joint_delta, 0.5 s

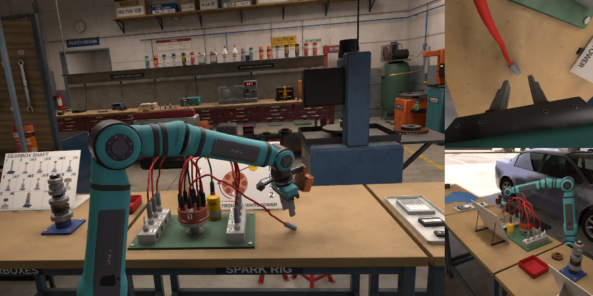R joints 39 6 103 7 57 6, 618 -419 82, 26 -7 -96, 72 68 14, 38. Base. Camera -539 -661 598, 90 38 -22, 37 -92 -7

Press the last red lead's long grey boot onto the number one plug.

R501512542507441477500 B500500500
